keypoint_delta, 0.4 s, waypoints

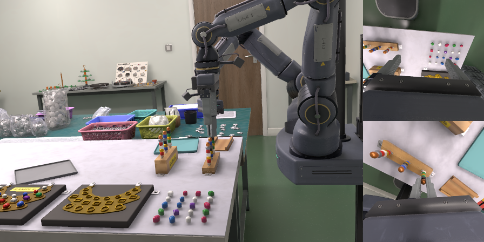R 83 338 1352, 0 100 0, -42 0 91, 12. L 65 218 1069, 0 100 0, -20 0 -98, 110. Base. Camera 1297, -2 21 98, 100 8 0

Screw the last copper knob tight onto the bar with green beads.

R500501499474499508525499496 L500500500500500500500500500 B500500500
